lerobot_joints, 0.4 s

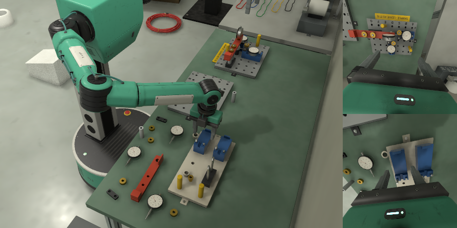R joints 95 34 -104 83 -85 79 -48, 675 -198 86, 0 -1 -100, 99 11 0, 60. L joints 106 71 -88 93 96 -106 23, 551 502 273, 0 0 -100, 0 100 0, 110. Torso joints 599. Base. Camera 1019 -974 1028, -38 60 -71, 85 53 0
{"right_j1.pos": 94.8, "right_j2.pos": 33.6, "right_j3.pos": -104.0, "right_j4.pos": 82.6, "right_j5.pos": -84.7, "right_j6.pos": 79.5, "right_j7.pos": -48.3, "right_grip.pos": 55, "left_j1.pos": 105.6, "left_j2.pos": 71.2, "left_j3.pos": -88.5, "left_j4.pos": 93.5, "left_j5.pos": 96.1, "left_j6.pos": -105.9, "left_j7.pos": 23.2, "left_grip.pos": 100, "t1.pos": 599.4, "forward.pos": 0.0, "left.pos": 0.0, "turn_left.pos": 0.0}

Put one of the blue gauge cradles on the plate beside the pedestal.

{"right_j1.pos": 92.0, "right_j2.pos": 32.9, "right_j3.pos": -105.9, "right_j4.pos": 81.6, "right_j5.pos": -86.3, "right_j6.pos": 75.6, "right_j7.pos": -48.2, "right_grip.pos": 55, "left_j1.pos": 105.6, "left_j2.pos": 71.2, "left_j3.pos": -88.5, "left_j4.pos": 93.5, "left_j5.pos": 96.1, "left_j6.pos": -105.9, "left_j7.pos": 23.2, "left_grip.pos": 100, "t1.pos": 599.2, "forward.pos": 0.2, "left.pos": 0.1, "turn_left.pos": 0.0}
